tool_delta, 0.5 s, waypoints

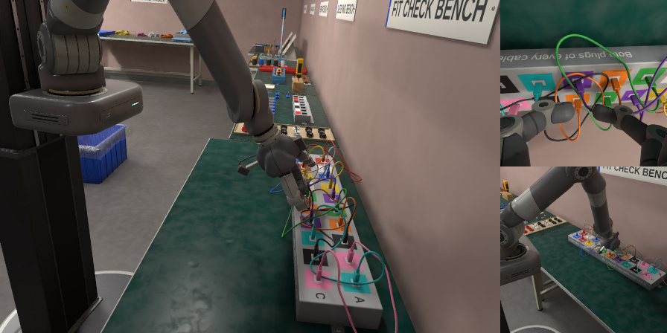R 156 414 796, 55 83 7, 8 -14 99, 22, tips 0 -24 158, 30 125 157, 0 22 160, -30 124 157. Base. Camera 1280, 2 39 92, 100 -6 0

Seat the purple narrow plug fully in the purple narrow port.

R502499532500500500489t500504498i500498502m500494497r500497503 B500500500
